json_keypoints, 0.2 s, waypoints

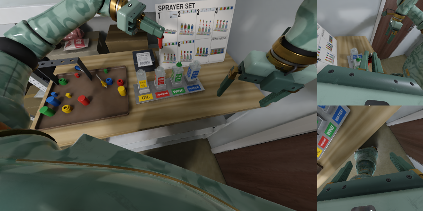R 398 -156 201, -1 0 -100, 0 -100 0, 110. L 522 135 276, 3 -94 -33, -100 -4 1, 12. Base. Head 18 60. Camera 154 21 456, 48 15 -87, 31 -95 0
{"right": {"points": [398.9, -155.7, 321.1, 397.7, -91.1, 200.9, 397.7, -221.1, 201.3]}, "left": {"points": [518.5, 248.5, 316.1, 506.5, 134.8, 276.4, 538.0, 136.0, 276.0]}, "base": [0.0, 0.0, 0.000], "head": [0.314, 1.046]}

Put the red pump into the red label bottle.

{"left": {"points": [517.2, 247.9, 312.6, 510.9, 134.5, 272.8, 531.1, 135.2, 272.5]}, "base": [0.0, 0.1, 0.000]}
